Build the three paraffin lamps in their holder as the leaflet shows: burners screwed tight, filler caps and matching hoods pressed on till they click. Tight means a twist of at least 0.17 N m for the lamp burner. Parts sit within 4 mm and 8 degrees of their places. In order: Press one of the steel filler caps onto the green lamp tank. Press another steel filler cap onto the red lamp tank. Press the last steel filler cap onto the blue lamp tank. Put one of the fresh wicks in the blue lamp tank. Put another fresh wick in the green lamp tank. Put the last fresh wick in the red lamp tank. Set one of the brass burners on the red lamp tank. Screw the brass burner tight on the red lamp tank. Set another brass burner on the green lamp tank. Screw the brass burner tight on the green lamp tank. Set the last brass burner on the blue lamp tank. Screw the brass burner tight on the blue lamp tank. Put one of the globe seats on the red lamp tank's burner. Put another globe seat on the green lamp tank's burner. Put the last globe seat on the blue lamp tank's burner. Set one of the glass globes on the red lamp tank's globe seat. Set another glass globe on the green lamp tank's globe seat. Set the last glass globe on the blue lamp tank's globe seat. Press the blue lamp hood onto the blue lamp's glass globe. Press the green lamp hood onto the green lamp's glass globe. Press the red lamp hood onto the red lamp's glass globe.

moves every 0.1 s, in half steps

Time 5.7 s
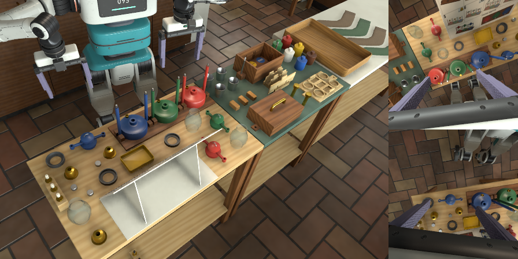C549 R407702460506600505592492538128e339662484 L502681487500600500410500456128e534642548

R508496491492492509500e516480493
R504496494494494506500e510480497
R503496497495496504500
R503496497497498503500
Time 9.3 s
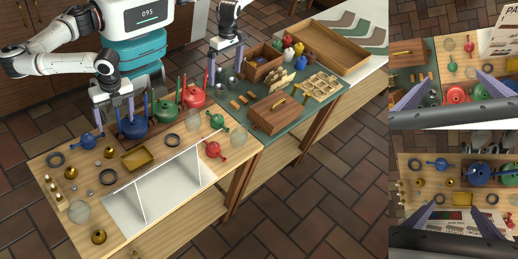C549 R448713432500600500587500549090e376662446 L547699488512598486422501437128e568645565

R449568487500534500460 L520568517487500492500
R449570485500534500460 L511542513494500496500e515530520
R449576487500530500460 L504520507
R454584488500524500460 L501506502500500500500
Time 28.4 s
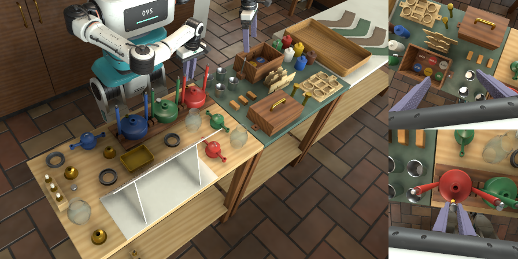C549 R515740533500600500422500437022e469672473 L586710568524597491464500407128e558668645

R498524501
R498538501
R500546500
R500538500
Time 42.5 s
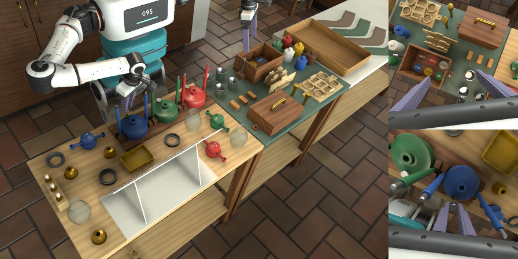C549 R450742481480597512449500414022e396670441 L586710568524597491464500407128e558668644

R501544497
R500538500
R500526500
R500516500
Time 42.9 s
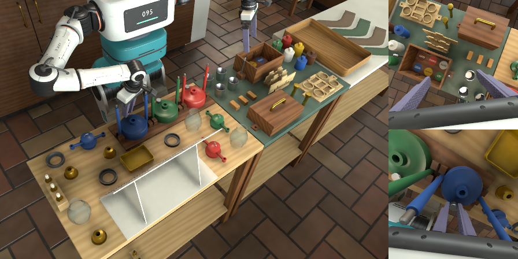C549 R450750481480597512449500414022e396673441 L586710568524597491464500407128e558668644

R500512500
hold
R500506500
hold
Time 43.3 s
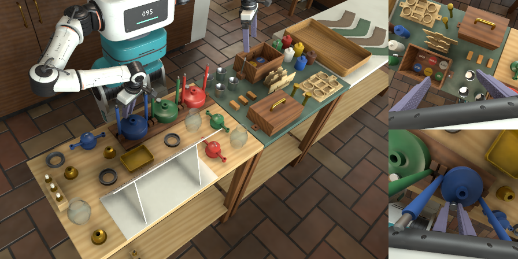C549 R450751481480597512449500414022e396674441 L586710568524597491464500407128e558668644

hold
R500502500
hold
R502498499
hold
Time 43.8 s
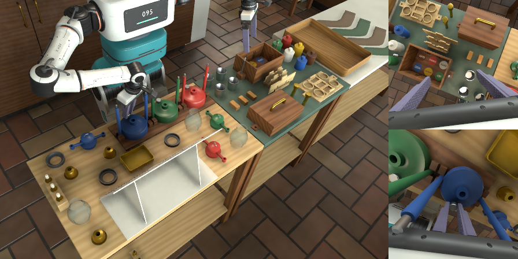C549 R450751481480597512449500414022e396674441 L586710568524597491464500407128e558669644

R501498502
hold
R499500503
hold
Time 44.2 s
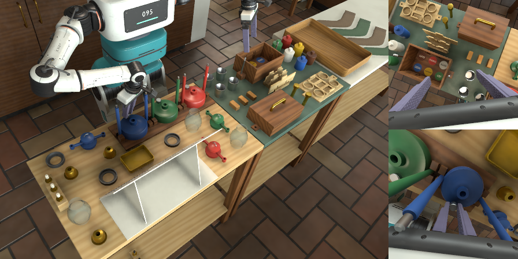C549 R450751481481597511449500414022e396674441 L586710568524597491464500407128e558668644

R498500501
R497500499
R497500497
R499500496
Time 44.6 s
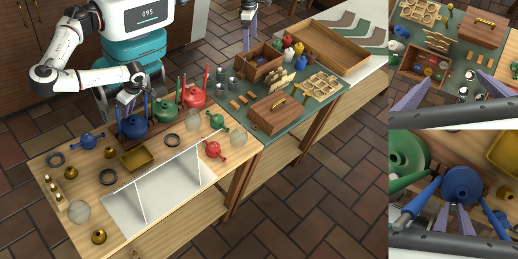C549 R450751481481597512449500414022e396674441 L586710568524597491464500407128e558668644

R501500497
R504500499
R503502501
R501504502
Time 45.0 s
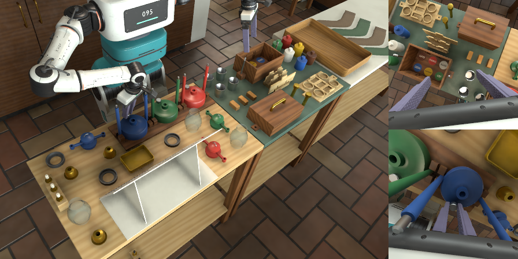C549 R450752481480597512449500414022e396674441 L586710568524597491464500407128e558668644

hold
hold
hold
R500506500
R500512500
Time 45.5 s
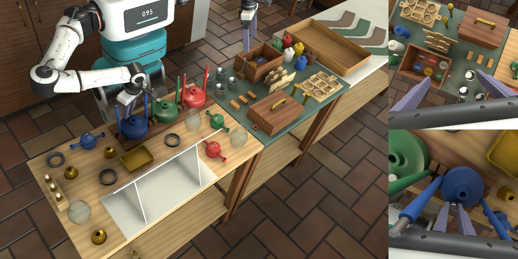C549 R450753481481597512449500414022e396675441 L586710568524597491464500407128e558668644

R500514500
R500512500
R500512500
hold
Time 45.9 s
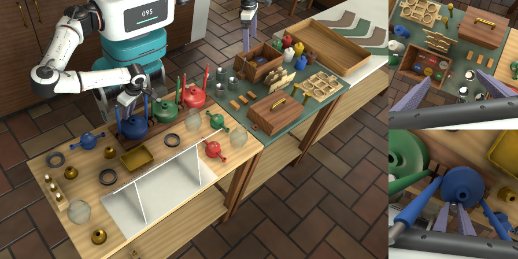C549 R450753481480597512449500414022e396675441 L586710568524597491464500407128e558668644

R500506500
R500500500
R500496500
R500492500
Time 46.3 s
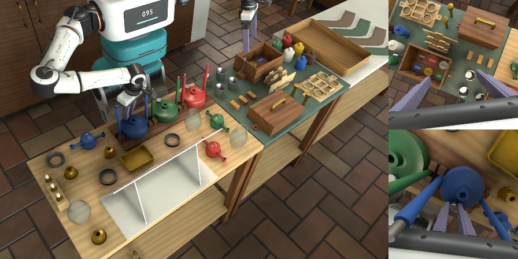C549 R450753481481597512449500414022e396675441 L586710568524597491464500407128e558669644

hold
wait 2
R500500500
R500504500500500500515
R500504500500500500510
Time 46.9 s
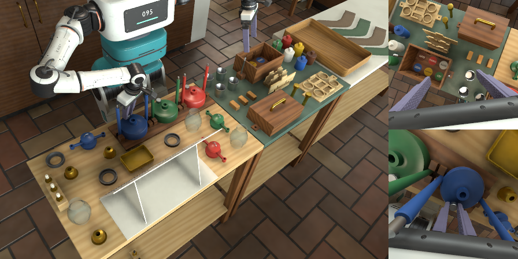C549 R450753481481597512449500414022e396675441 L586710568524597491464500407128e558668644

hold
hold
hold
hold
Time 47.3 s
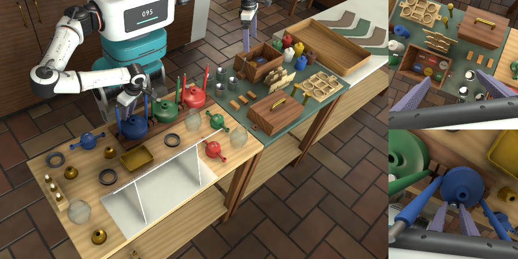C549 R450753481481597512449500414032e396675441 L586710568524597491464500407128e558668644

hold
hold
R500484500
R500466500
R497440497
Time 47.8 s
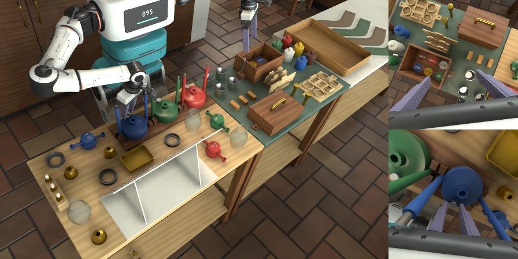C549 R450750481481597512449500414032e396674441 L586710568524597491464500407128e558668644

R489418493
R474414483499500498500
R455422471
R434444458497500499500
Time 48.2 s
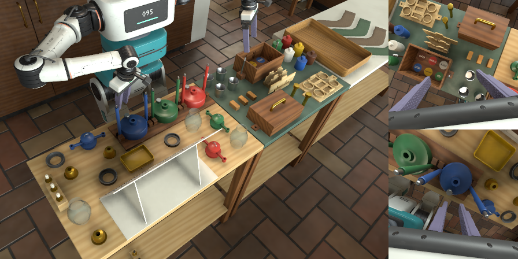C549 R444732477482598511449500414032e386666443 L586710568524597491464500407128e558668644

R422466448497500497503e392486542
R417482439497500497500e383496553
R417490432496500495497
R422496429496500495500
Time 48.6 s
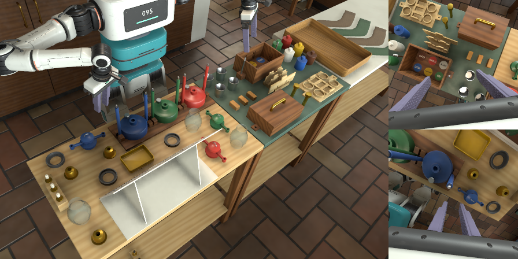C549 R427726464487599509448501414035e361665455 L586710568524597491464500407128e558668645

R426496423496500495500
R431496417494500496500
R434496414494500494500
R441496410494500494500
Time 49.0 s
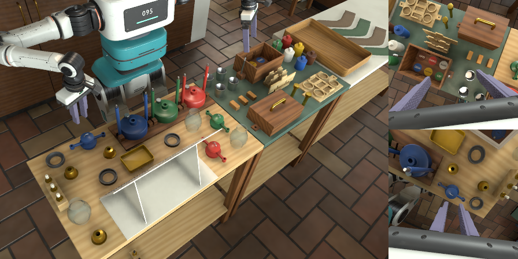C549 R411725446492599506448501414029e347666467 L586710568524597491464500407128e558668645

R446496406494500494500
R452496404494500494500
R456496403494500496500
R459498400494500496500
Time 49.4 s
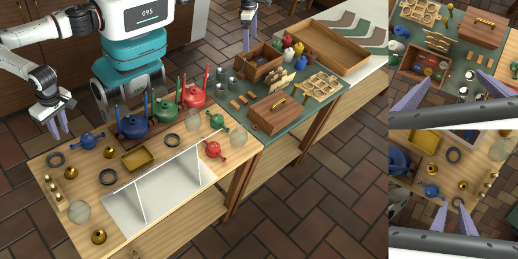C549 R400724425497600503448501414029e345666470 L586710568524597491464500407128e558668645

R463504400494500496500
R470522409495500497500
R476542420
R483564440
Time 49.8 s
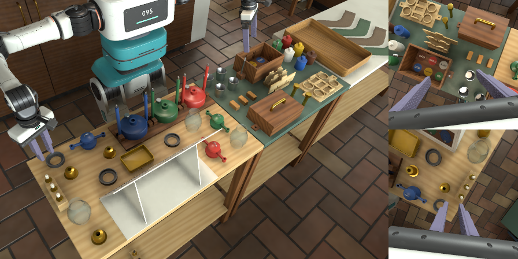C549 R393729405500600501448501414029e349667465 L586710568524597491464500407128e558668645

R490576463
R496564480
R499542492497500499500
R502522499
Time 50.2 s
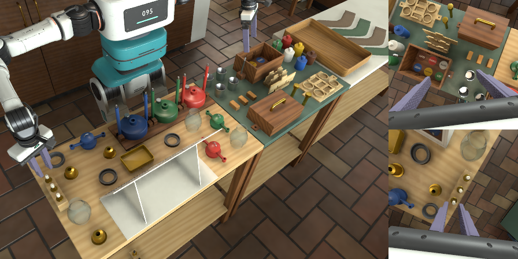C549 R391742400500600501448501414029e351668462 L586710568524597491464500407128e558668645

hold
R500500500
hold
hold
R499508498
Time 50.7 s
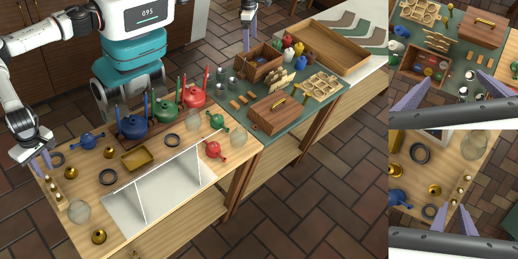C549 R391743400500600500448500414029e351668463 L586710568524597491464500407128e558668645

R497518499
R497530499
R499538498
R500534500
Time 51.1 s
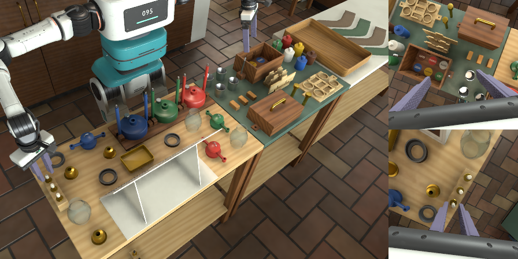C549 R391749399500600500448500414029e352669462 L586710568524597491464500407128e558668645

R500522500
R500510500
hold
hold
